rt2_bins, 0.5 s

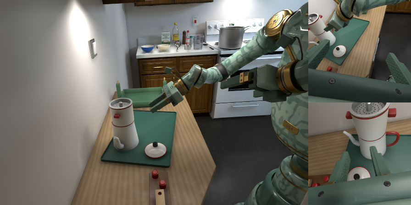R 572 -215 1003, 84 -1 -54, -1 -100 0, 40. L 339 -7 1139, 26 -82 -50, -93 -8 -36, 110. Base. Camera 637 428 1350, -10 -89 -45, -99 13 -5

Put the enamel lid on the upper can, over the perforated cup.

0 63 151 73 129 129 138 163 128 128 128 128 128 128 0 128 128 128
